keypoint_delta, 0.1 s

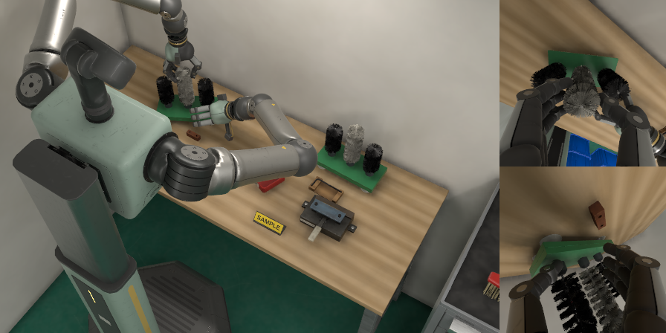R -197 1628 1391, -66 61 43, -72 -38 -57, 63, tips 0 -41 145, 23 39 147, 0 40 147, -23 40 146. L -256 1498 1457, 0 100 1, 100 0 -6, 45, tips 0 30 145, 23 -24 146, 0 -32 147, -23 -25 145. Base. Camera 1696, -2 81 58, 100 3 0

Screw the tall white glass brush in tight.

R501506499505506502493497494t500491500i500500500m500501500r500501500 L499500500480500478522500519t500486497i500504500m500514498r500502500 B500500500
